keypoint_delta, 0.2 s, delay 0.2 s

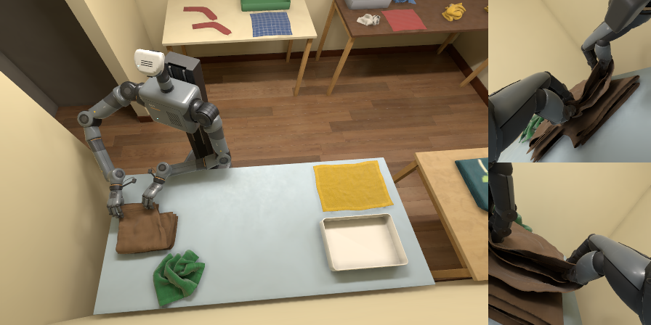R -676 1257 342, 7 76 -64, 7 -64 -76, 0, tips 17 36 125, 24 52 126, 6 51 126, -13 47 121. L -542 1268 400, -21 76 -61, 26 65 72, 0, tips 17 -43 121, 25 -59 125, 6 -58 125, -13 -51 121. Base. Camera 1329, 0 88 47, 100 0 0

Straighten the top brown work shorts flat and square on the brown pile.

R499502500500500499500500499t502523492i499487496m500492495r499501500 L500505500502498499503498499t503474487i498520492m500510496r500500500 B500500500
